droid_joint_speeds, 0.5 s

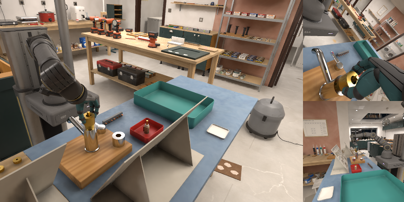R joints 34 44 20 55 18 102 -120, 493 -107 181, 0 0 -100, -24 97 0, 33, tips 13 16 104, 20 61 105, 5 62 106. Torso joints 548. Base. Camera 991 -430 560, -52 72 -47, 79 61 6

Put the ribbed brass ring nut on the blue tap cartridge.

[0.00, 0.00, 0.00, 0.04, 0.00, -0.04, -0.02, 0.77, 0.000, 0.000, 0.000, 0.000, 0.000, 0.000, 0.000, 0.000, 0.000, 0.000, 0.000, 0.000, 0.000]
